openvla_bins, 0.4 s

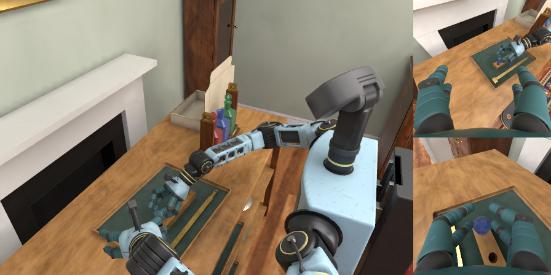R -167 247 1071, -67 73 -9, -60 -47 64, 24, tips 19 -20 131, 19 20 131, -19 23 132, -19 -23 132. L -165 217 730, -35 5 94, 90 -24 35, 112, tips 19 66 131, 19 -66 131, -19 -66 131, -19 66 131. Base. Camera 937, 2 -82 -58

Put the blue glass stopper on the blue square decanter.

128 128 128 128 128 128 56 128 128 128 128 128 128 128 125 127 128 129 128 128 128 128 128 128 128 255 128 128 128 128 128 128 128 128 128 128 128 128 128 128 128
